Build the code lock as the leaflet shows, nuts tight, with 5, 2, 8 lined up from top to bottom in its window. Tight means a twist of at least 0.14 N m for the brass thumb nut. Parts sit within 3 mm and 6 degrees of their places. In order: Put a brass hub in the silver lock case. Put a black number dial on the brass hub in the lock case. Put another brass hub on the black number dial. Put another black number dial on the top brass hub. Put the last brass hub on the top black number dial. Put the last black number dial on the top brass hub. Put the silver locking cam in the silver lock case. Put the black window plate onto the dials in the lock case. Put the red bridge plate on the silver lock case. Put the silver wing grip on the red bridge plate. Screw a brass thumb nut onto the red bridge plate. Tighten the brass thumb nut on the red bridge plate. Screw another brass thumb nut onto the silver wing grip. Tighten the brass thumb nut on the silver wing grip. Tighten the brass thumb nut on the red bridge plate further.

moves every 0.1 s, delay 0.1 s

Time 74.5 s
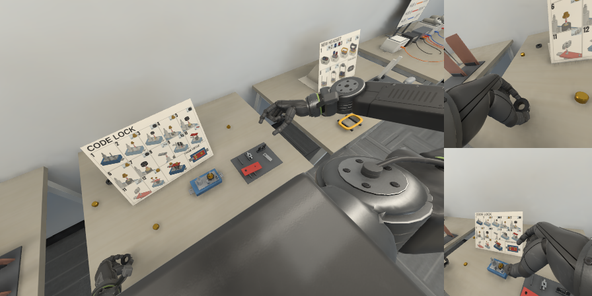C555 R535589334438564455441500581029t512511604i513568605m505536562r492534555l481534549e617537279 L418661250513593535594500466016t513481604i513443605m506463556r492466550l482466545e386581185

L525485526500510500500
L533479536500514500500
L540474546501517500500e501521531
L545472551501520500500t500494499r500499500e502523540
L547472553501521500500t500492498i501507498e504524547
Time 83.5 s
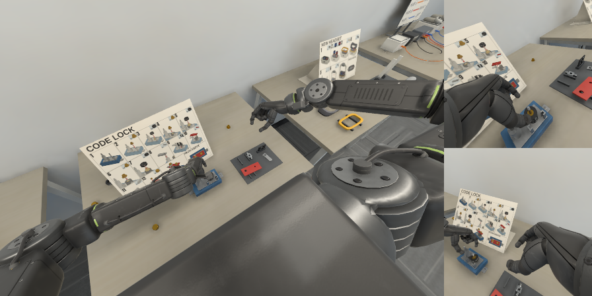C555 R528606350463589473435496576016t513519604i513559605m505536562r492534555l482533550e610542300 L479639320542590510522500403024t513486604i513435605m505464562r492466555l482466549e400594247

R475548546528495476500t500501500i500499500m500501500r500501500l500499500 L437479456503501483500
R477549548528496476500t500499500i500501500 L436480456503501483500
R477549549528496475500m500500501r500500501 L436481456503502482500
R477549549528496475500 L436481456504502483500e466448426
R476550548528496474500 L439482458504502483500
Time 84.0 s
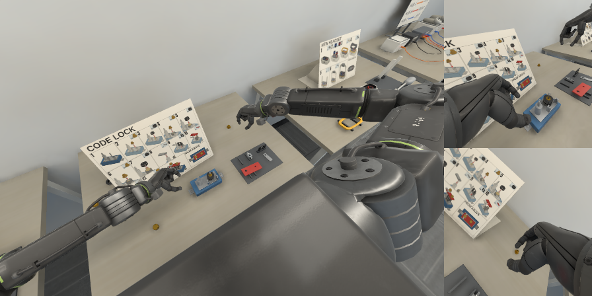C555 R520626371496600506427493568016t513520604i513559605m505537562r492534556l482532550e598562317 L455630303561578513521500402024t513486604i513435605m505464562r492466555l482466549e382581217

R476551548528496474500 L445483462503501485500
R476552547528496474500 L456486471503500487500
R477552547528495475500 L468489480502499491500
R478551544526495476500 L481494489
R480547541524495477500 L490497494
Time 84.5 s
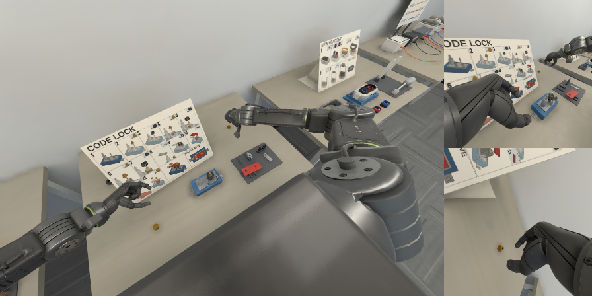C555 R512647392528587542421496561016t513519604i513559605m505536562r492534556l482532550e577583326 L437624291574565515519500402024t513486604i513435605m505464562r492466555l482466549e377562204

R484537531520496481500 L497499497500500499500
R489527521515497486500
R494515511
R498507505
R500502502502500499500
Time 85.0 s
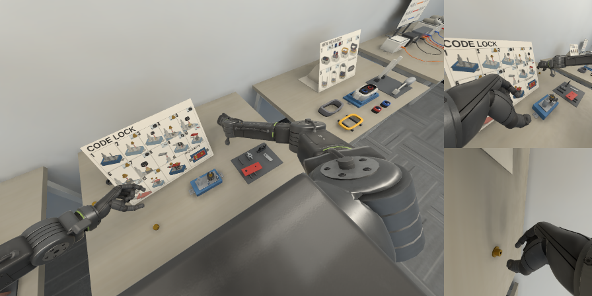C555 R507659403542568560418500557016t513519604i513559605m505536562r492534556l482532550e563593326 L436624290575564515520500402024t513486604i513435605m505464562r492466555l482466549e377559204

hold
hold
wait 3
R501499499
R502499499 L502500500
hold
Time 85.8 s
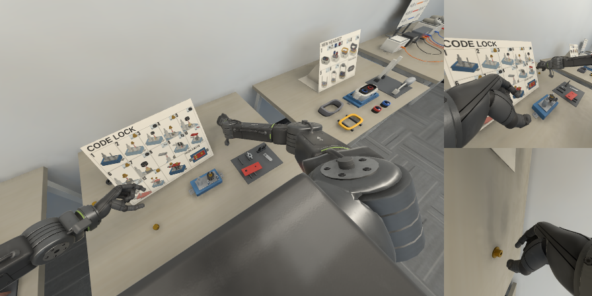C555 R507660404542567561418500557016t513519604i513559605m505536562r492534556l482532550e562594326 L436624290575564515520500402024t513486604i513435605m505464562r492466555l482466549e376560204

hold
hold
hold
R503506503
R505513506
R506518508 L501499499
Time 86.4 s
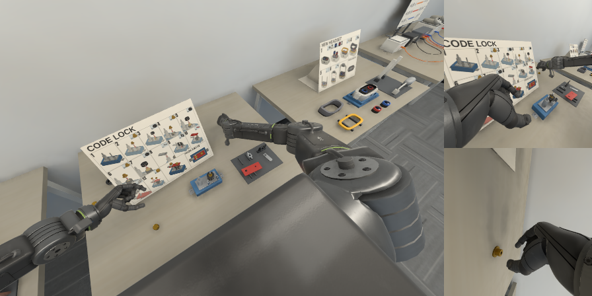C555 R508660405542567561418500557016t513519604i513559605m505536562r492534556l482532550e561594326 L436624290575564515520500402024t513486604i513435605m505464562r492466555l482466549e376560204

R506520507
R505518504
R502515501500500499500
R501510499
R500505499
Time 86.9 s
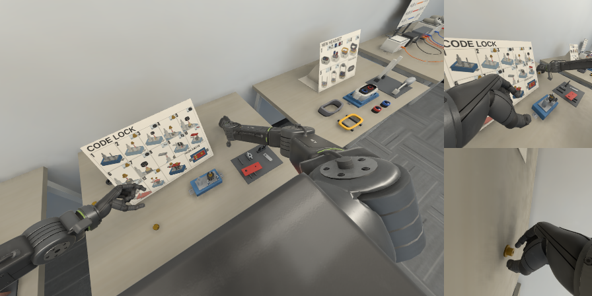C555 R509668407542567561418500557016t513519604i513559605m505536562r492534556l482532550e557598325 L436624290575564515520500402024t513486604i513435605m505464562r492466555l482466549e376560204

R501501499
hold
hold
Rt500505500i500496500
hold
hold
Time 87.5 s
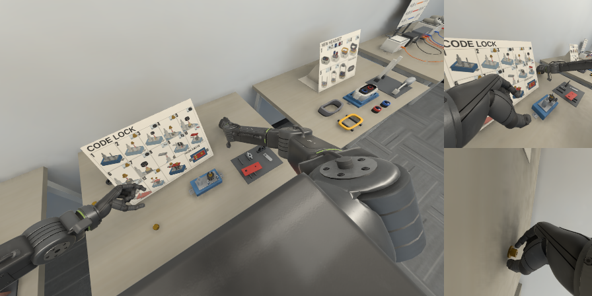C555 R509669407543567561418501557012t513522604i513557605m505536562r492534556l482532550e556598324 L436624290575564515520500402024t513486604i513435605m505464562r492466555l482466549e376560204

Rt500504500i500496500
hold
Rt500503500i500496500
Rt500503500i500496500
Rt500503500i500496500
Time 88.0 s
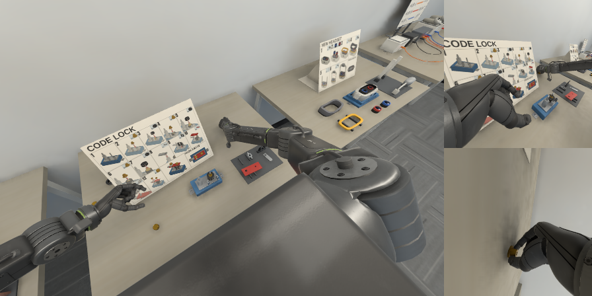C555 R509669407543567561418501557005t513527604i513552605m505536562r492534556l482532550e556598324 L436624290575564515520500402024t513486604i513435605m505464562r492466555l482466549e376560204

Rt500504500i500499500
Rt500503499i500497499
Rt500507497i501492497m500500498r500500498l500501498
Rt501510496i502488495m500500497l501500498
Ri502489496r500500497l501501498
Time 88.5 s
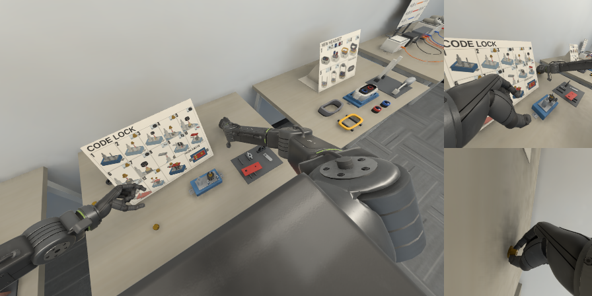C555 R509669407543567561418501557003t513528604i513550605m505537561r492534554l482533549e556598324 L436624290575564515520500402024t513486604i513435605m505464562r492466555l482466549e376560204

Rt501511497m500500497l501501498
Rm500500497r500500498l501500498
Rr500500498l500500498
Rm500500497r500500498l500500498
hold
R500498499m500500497r500500498l500500498
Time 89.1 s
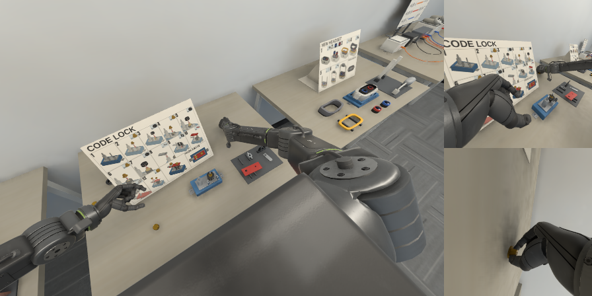C555 R509669407543567561418501557003t513528604i513550605m506537556r492534551l482534545e556598324 L436624290575564515520500402024t513486604i513435605m505464562r492466555l482466549e376560204

R500492499
R501485500
R501478500t502511497m500501498r500501498l500501499
R501477499e512487506
R501482499
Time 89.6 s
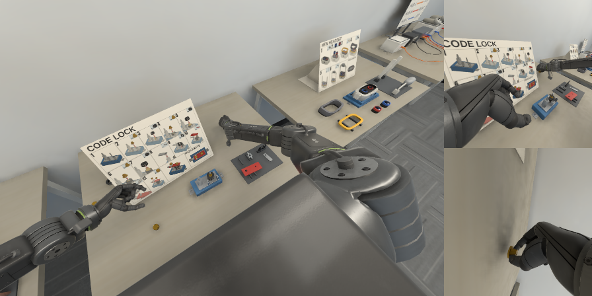C555 R509663407543567561418501557003t513528604i513550605m506538553r492534548l482534543e560595326 L436624290575564515520500402024t513486604i513435605m505464562r492466555l482466549e376560204

hold
L501500499
R500498499r500501499l500501499
hold
hold
hold
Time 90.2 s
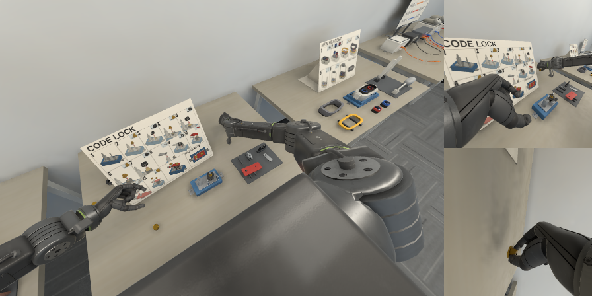C555 R509661407543567561418501557003t513528604i513550605m506538553r492535547l482535542e561593326 L436624290575564515520500402024t513486604i513435605m505464562r492466555l482466549e376560204

R498497490500498501500
R495494478501495500500
R491490460501491500500
R488486446501487500500
R485484434500484500500
R483482428500482500500
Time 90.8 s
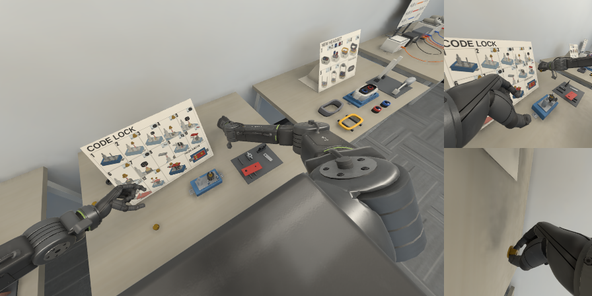C555 R506658395536566566412500548003t513528604i513550605m506538552r492535547l482535542e571592323 L436624290575564515520500402024t513486604i513435605m505464562r492466555l482466549e376560204

R483482424500481500500e529489492
R482482423500481500500
R482482423500481500500
R482482423499481500500
R482481423500480500500
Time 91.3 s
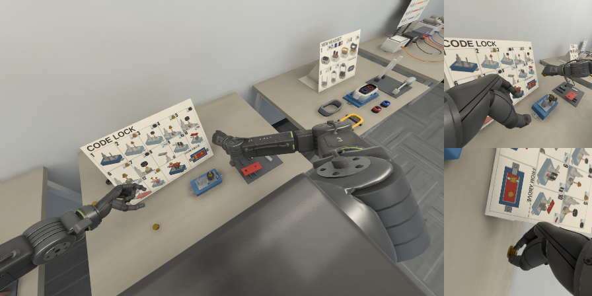C555 R498650365518566573403500524003t513528604i513550605m506538552r492535547l482535542e581588320 L436624290575564515520500402024t513486604i513435605m505464562r492466555l482466549e376560204

R482481423500480500500
R482481423500481500500
R483482426500481500500
R485487436500484500500e497507496
R488492449500487500500
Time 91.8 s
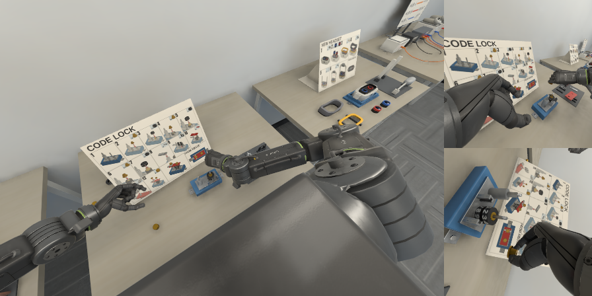C555 R490643334498566575400500497003t513528604i513550605m506538552r492535547l482535542e584590317 L436624290575564515520500402024t513486604i513435605m505464562r492466555l482466549e376560204

R492501467500491500500
R496507482
R499509492
Rt501511496i501491497r499501500
R501502499
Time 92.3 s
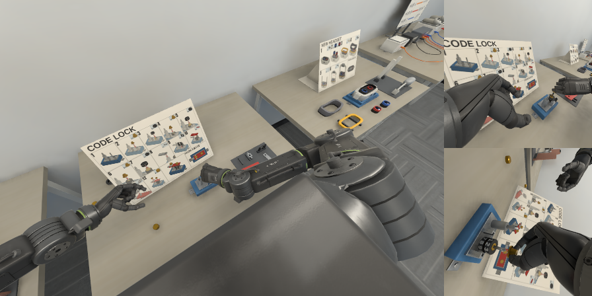C555 R487644324491566574401500487003t513528604i513550605m506538552r492535547l482535542e582593316 L436624291575564515520500402024t513486604i513435605m505464562r492466555l482466549e376560204

hold
hold
hold
hold
R501501500
R501503500
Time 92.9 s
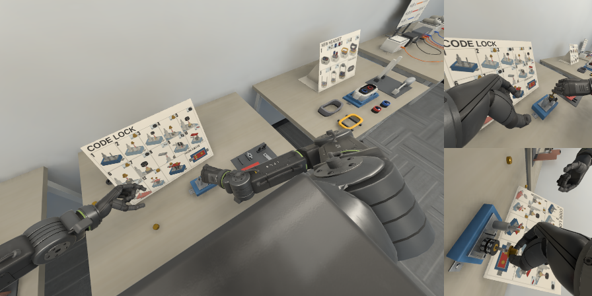C555 R487645324491566574401500487003t513529604i513550605m506538552r491536547l482535542e582593316 L436624290575564515520500402024t513486604i513435605m505464562r492466555l482466549e376560204

R501504500
R501504499
R501504499
R501504499
hold
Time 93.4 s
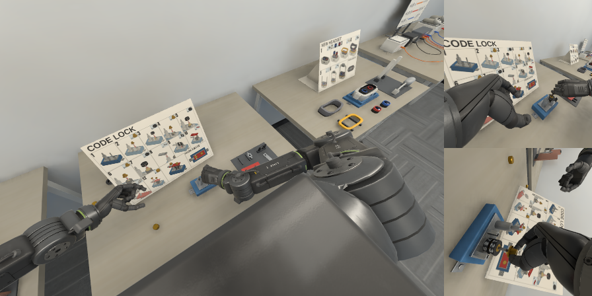C555 R487646324491566574401500487003t513529604i513550605m506538552r491536547l482535542e582593316 L436624290575564515520500402024t513486604i513435605m505464562r492466555l482466549e376560204

hold
R500500499
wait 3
R501508499499501500500
R501515499
R501517499
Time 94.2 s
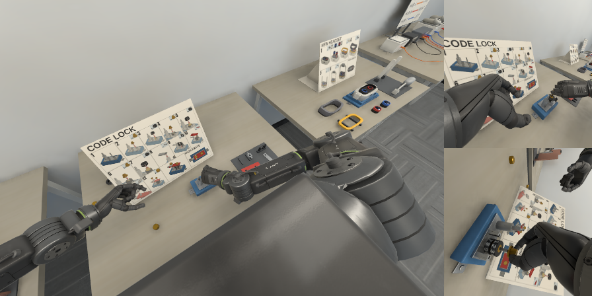C555 R487648324491567574401500488003t513529604i513550605m506538552r491536547l482535542e582594315 L436624290575564515520500402024t513486604i513435605m505464562r492466555l482466549e376560204

R501514499
R501508500
R501504499
hold
R501501499
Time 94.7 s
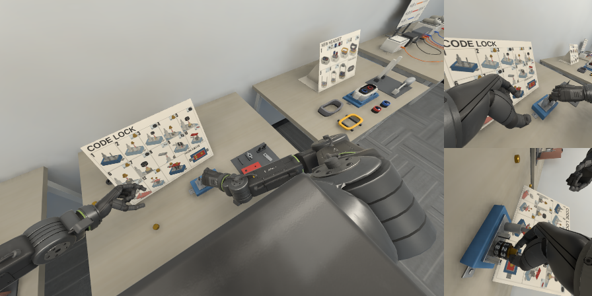C555 R487653324491567574401500488003t513529604i513550605m506538552r491536547l482535542e581596314 L436624290575564515520500402024t513486604i513435605m505464562r492466555l482466549e376560204

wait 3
Rt501505499i501495499
Rt501500500i500499500
Rt500499500i500501500
R500500500t500498500i500501500
Rt500498500i500502500
Rt500497500i500503500
Rt501496500i500504500
